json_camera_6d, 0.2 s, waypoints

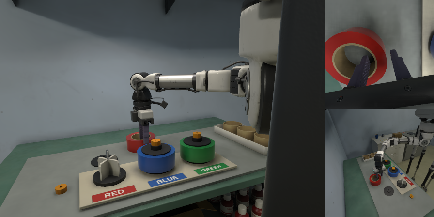R -72 118 804, 3 98 21, 38 19 -91, 40. Base. Camera 1140, -4 -98 -21
{"arm": {"position": [-0.072, 0.118, 0.804], "rotation": [0.926, -0.110, 0.361, 0.376, 0.185, -0.908], "gripper": 0.040}, "base": [0.000, 0.000, 0.000]}

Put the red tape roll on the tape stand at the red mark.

{"arm": {"position": [-0.072, 0.134, 0.807], "rotation": [0.929, -0.108, 0.353, 0.368, 0.189, -0.910], "gripper": 0.040}, "base": [0.000, 0.000, 0.000]}
